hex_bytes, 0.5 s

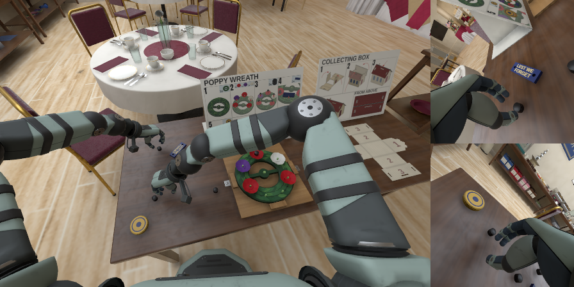R -163 552 227, 0 100 -1, -100 0 5, 27, tips 12 19 105, 20 59 105, 5 59 105, -8 34 56. L -245 560 439, 0 100 1, -70 1 -71, 27, tips 13 -20 105, 20 -59 105, 5 -59 105, -8 -34 55. Base. Camera 604, 0 79 62, 100 0 0

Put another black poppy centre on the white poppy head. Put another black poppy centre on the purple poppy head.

879A5C88480180D6C9ABC8008008008008008008008008008008008007DF804815800800800AAD800800800800800800800800800800800800800800800
